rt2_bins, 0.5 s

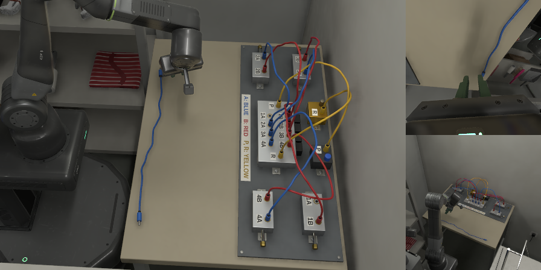R 464 152 886, -17 44 -88, -94 -35 0, 21. Base. Camera 584 -811 1948, -3 57 -82, 100 5 0

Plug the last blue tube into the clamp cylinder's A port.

0 88 142 108 178 145 88 207 128 128 128
